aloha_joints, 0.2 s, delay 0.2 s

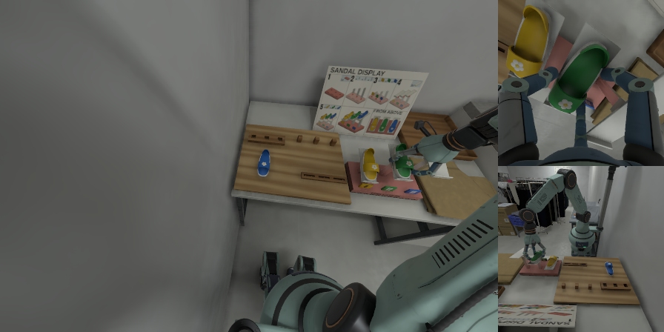R joints 39 27 92 21 47 37, 454 -320 945, 22 3 -98, 3 -100 -2, 73, tips 0 -47 147, 37 20 146, -39 22 146. Torso joints 232. Base. Camera 42 219 1465, 52 7 -85, 13 -99 0
[0.676, 0.463, 1.607, 0.363, 0.812, 0.652, 0.51, 0.000, -0.047, 0.147, 0.037, 0.020, 0.146, -0.039, 0.022, 0.146, 0.232, 0.000, 0.000, 0.000]

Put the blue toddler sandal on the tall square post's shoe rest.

[0.687, 0.406, 1.603, 0.347, 0.873, 0.668, 0.69, 0.000, -0.058, 0.147, 0.050, 0.028, 0.146, -0.049, 0.028, 0.146, 0.232, 0.000, 0.000, 0.000]
